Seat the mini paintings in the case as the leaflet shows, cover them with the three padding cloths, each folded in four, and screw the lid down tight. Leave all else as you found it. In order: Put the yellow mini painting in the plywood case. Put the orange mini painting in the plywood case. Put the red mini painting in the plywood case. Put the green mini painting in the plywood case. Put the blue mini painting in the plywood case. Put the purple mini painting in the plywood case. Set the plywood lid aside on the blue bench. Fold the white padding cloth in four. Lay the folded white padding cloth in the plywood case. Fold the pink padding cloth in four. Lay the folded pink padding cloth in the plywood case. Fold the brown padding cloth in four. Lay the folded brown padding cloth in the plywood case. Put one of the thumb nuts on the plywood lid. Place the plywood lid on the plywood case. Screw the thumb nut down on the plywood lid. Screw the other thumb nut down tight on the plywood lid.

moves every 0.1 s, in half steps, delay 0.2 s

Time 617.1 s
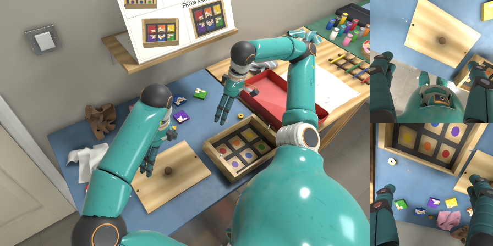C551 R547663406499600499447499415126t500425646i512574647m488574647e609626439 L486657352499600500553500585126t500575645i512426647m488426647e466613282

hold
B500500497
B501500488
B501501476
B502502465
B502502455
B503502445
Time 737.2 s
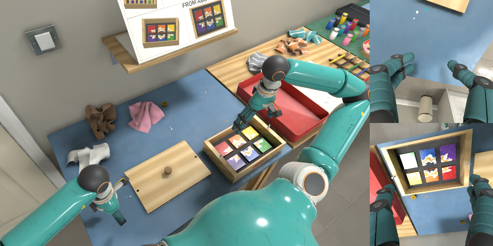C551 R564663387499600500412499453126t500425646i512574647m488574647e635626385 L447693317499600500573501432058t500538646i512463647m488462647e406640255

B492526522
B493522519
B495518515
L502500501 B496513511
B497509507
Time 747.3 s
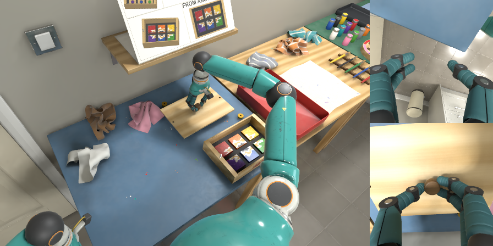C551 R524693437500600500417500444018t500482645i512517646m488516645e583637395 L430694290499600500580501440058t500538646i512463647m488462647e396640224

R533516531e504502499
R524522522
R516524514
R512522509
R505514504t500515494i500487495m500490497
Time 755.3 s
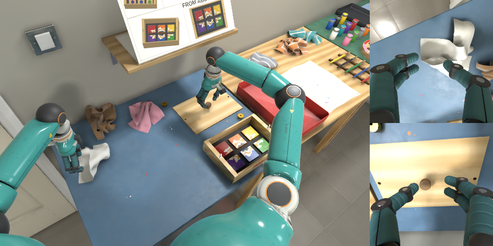C551 R534690440500600500418500442045t500469645i512531646m488530646e590637393 L413685361500600500481500598040t500529645i512471646m488471646e401632287

R473476428498492499500e508480490 L500512500500500500500t500498500
R469476427497494501500 L500510500t500495500i500503500m500504500
R465476428497494501500 L500510500t500499500i500500501m500501500
R461476431500494500500 L500510500t500502501
R459478432500496500500 L500510500t500504501
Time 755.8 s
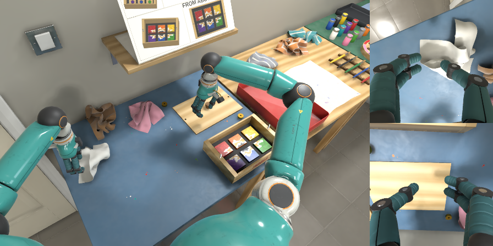C551 R527683419500600500423500436045t500469645i512531646m488530646e594632390 L413688361500600500481500598031t500524645i512475646m488475646e401633287

R459480432498496499500 L500510500
R456482433498496499500 L500510500m500499500
R454484434499496502500e465480502 L500508500
R453486436499496502500e461476501 L500508500
R455488441498496499500 L500508500
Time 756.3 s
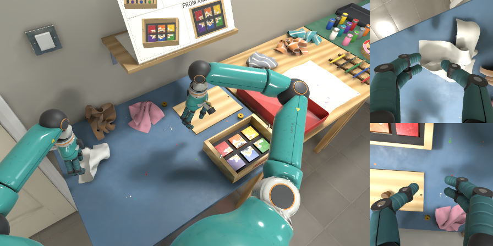C551 R516677400501600500426501433045t500469645i512531646m488530646e588629391 L413691361500600500481500598033t500526646i512474647m488476646e400634287

R460492452 L500506500
R464494459499498502500 L500506500
R470494466499498502500 L500506500
R475496474 L500506500
R486500486
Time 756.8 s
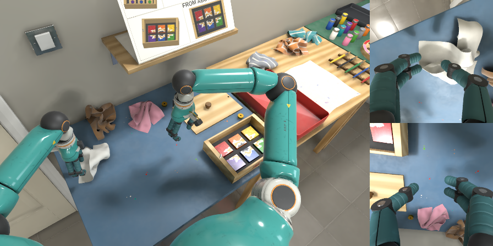C551 R504674386500600500428500431045t500469645i512531646m488530646e577625392 L413693361500600500481500598034t500526646i512474647m488475646e400635287

hold
hold
hold
hold
L498510499
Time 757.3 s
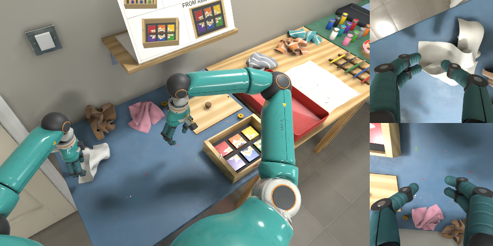C551 R501674382500600500428500431045t500469645i512531646m488530646e573624392 L413693361500600500481500598034t500526646i512474647m488475646e400635287

L496522499499498502500
L494530498
L496532499500498500500
L496532499
L494530498500498500500
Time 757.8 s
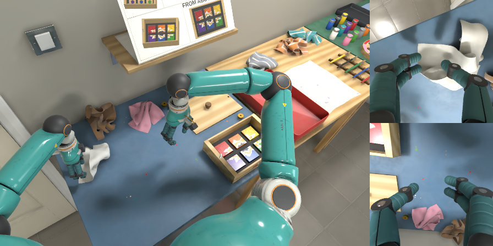C551 R501674382500600500428500431045t500469645i512531646m488530646e573624392 L412697360499600500480500598034t500526646i512474647m488475646e399637287

L496524499
L498518499500498500500
L498510499
hold
hold
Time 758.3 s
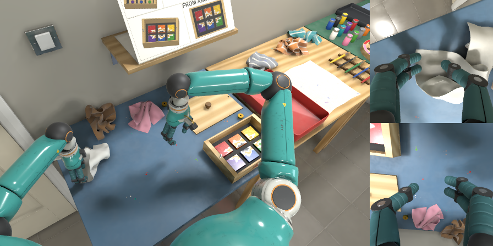C551 R501674382500600500428500431045t500469645i512531646m488530646e573624392 L411705360499600500478500598034t500526646i512474647m488475646e398640287

hold
L500500500
L500504500
L502506501
L502508501
L502508501
L503508499
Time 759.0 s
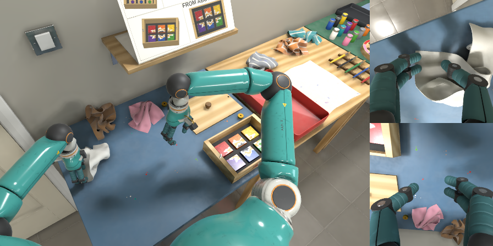C551 R501674382500600500428500431045t500469645i512531646m488530646e573624392 L411706360499600500478500598034t500526646i512474647m488475646e398640287

L503508499
L500510500501500498500
L500500500
L500500500500500500500m500499501
hold
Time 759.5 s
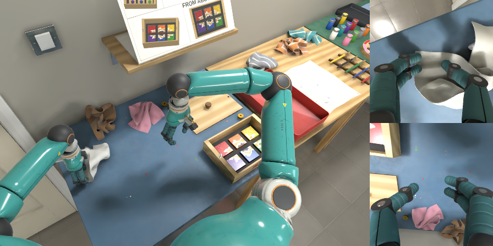C551 R501674382500600500428500431045t500469645i512531646m488530646e573624392 L412707360500600500478500598034t500526646i512475646m488475646e398641287

hold
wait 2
Lt500495500i500506500m500505500
hold
Lt500495500m500505500
L498502499t500495500i500506500m500505500
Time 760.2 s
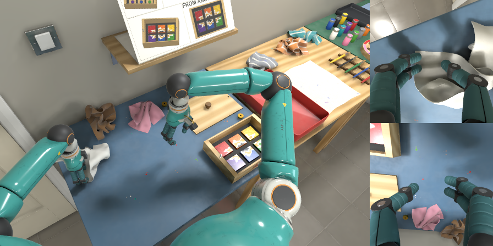C551 R501674382500600500428500431045t500469645i512531646m488530646e573624392 L412707360500600500478500598032t500525646i512475647m488476647e398641287

L498504499t500495500i500505500m500505500
Lt500495500i500505500m500505500
L499504502t500495500i500505500m500505500
L499506502t500495500i500505500m500505500
Lt500495500i500505500m500505500
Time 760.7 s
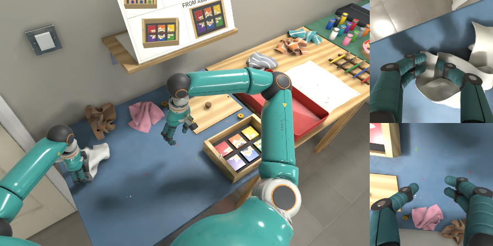C551 R501674382500600500428500431045t500469645i512531646m488530646e573624392 L412707360500600500478500598016t500517646i512484647m488483647e398641287

Lt500495500i500505500m500505500
Lt500495500i500505500m500504500
Lt500495500i500505500m500504500
Lt500494499i500505500m500505500
Lt500493499i500506500m500505500
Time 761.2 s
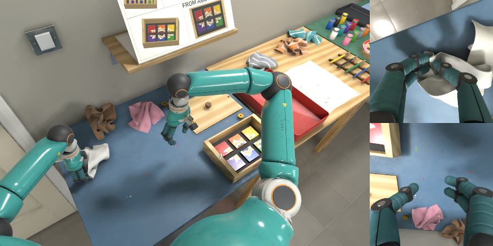C551 R501674382500600500428500431045t500469645i512531646m488530646e573624392 L412707360500600500478500598003t500511646i512490647m488490646e398641287

Lt500498499i500503500m500505500
Li500501499m500506500
L498506499m500507499
Lt500493497i500506498m500504498
Lt500484493i500513495m500510495
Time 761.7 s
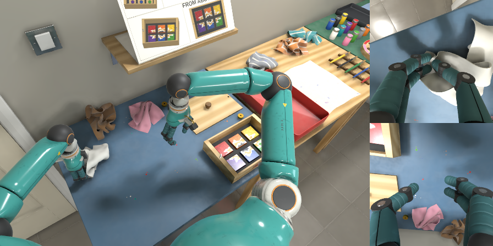C551 R501674382500600500428500431045t500469645i512531646m488530646e573624392 L412707360499600500478500598000t500509646i512492647m488495647e398641287

Lt500476487i500519491m500516491
Lt500475485i500520490m500518490
hold
L500506500
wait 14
L500504500
L500490500499500497500
L500474500499502497500
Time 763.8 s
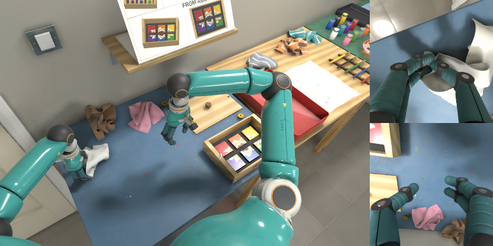C551 R501674382500600500428500431045t500469645i512531646m488530646e573624392 L412707360499600500478500598000t500506645i512496646m488495647e398641287

L500458500500504500500
L503448497502508501500
L510442495502512501500
L513440492502514501500
L518442492503518503500
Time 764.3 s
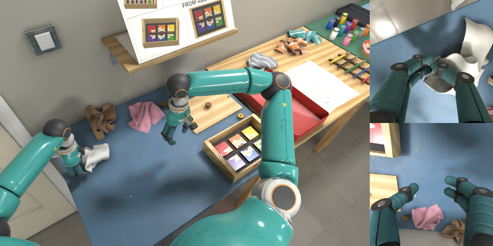C551 R501674382500600500428500431045t500469645i512531646m488530646e573624392 L412699360500600500481500598000t500506645i512496646m488495647e399638286

L520442490503520503500
L522442487503520503500
L522442487503520503500
L521444489505520504500e507470488
L523444489505520504500
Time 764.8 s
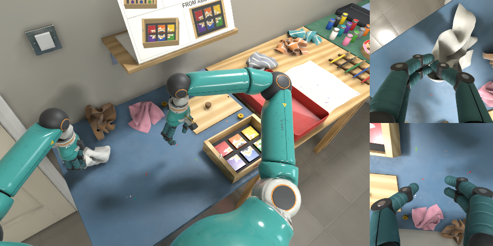C551 R501674382500600500428500431045t500469645i512531646m488530646e573624392 L417682357498600503498497600000t500506645i512496646m488495647e399631283

L526444488505520504500
L524444487506520502500
L524444485505520504500
L526446486507520505500
L529446485509522505500
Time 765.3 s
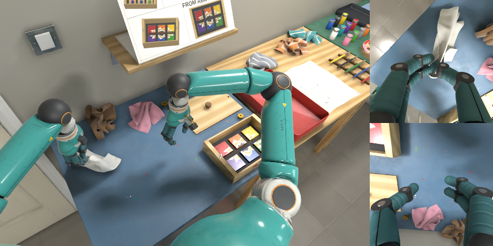C551 R501674382500600500428500431045t500469645i512531646m488530646e573624392 L423666354495599509518492598000t500506645i512497646m488495647e401624280

L529446485509522505500
L530448483509522505500
L531450484509522505500e509474486
L531452486508522507500
L529456485508520507500
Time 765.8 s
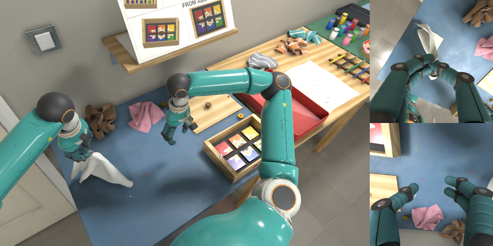C551 R501674382500600500428500431045t500469645i512531646m488530646e573624392 L431651350493598518538486591000t500506645i512497646m488495647e403619277

L524462485509518505500
L521466489507516505500
L519472490504514506500
L515480493505510504500
L508490495
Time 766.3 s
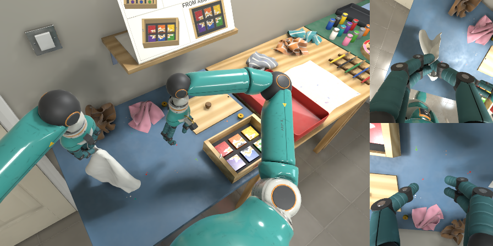C551 R501674382500600500428500431045t500469645i512531646m488530646e573624392 L439640346491596528555482581000t500506645i512497646m488495646e405614274

hold
L500500500
hold
hold
hold
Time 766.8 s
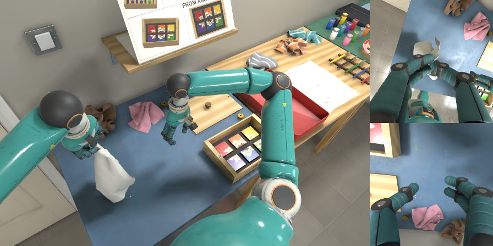C551 R501674382500600500428500431045t500469645i512531646m488530646e573624392 L441637345491595530559481578000t500506645i512497646m488495646e405613273

hold
hold
hold
hold
hold
